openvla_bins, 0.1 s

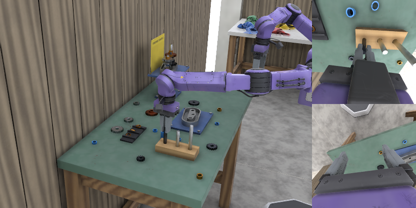R 508 -178 1777, -2 91 42, -52 35 -78, 94. L 39 101 1477, -2 91 42, 85 24 -46, 11. Base. Camera 807, 2 -91 -42

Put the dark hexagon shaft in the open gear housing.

128 128 128 128 128 128 255 128 121 125 128 128 128 21 128 128 128
